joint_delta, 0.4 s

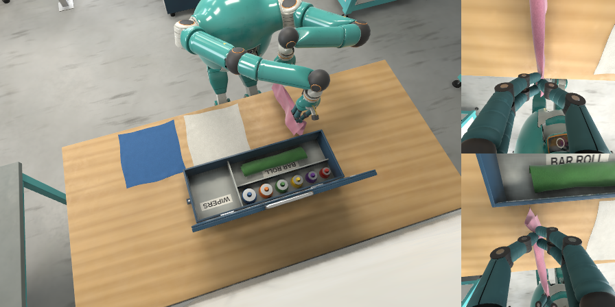R joints 142 9 -84 30 -72 102 -38, 569 115 151, 0 -5 -100, 0 -100 5, 0, tips 0 -8 146, 12 4 147, -12 5 147. L joints 126 62 -59 125 -65 103 5, 370 105 149, 1 4 -100, -1 -100 -4, 0, tips 0 7 146, 12 -4 148, -12 -4 147. Torso joints 343. Base. Camera 1064 -298 1180, -38 9 -92, 27 96 -2

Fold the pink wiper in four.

R467597510672502441568500t500516493i500488495m500489495 L513451459492476496529500t500486493i500513494m500511495
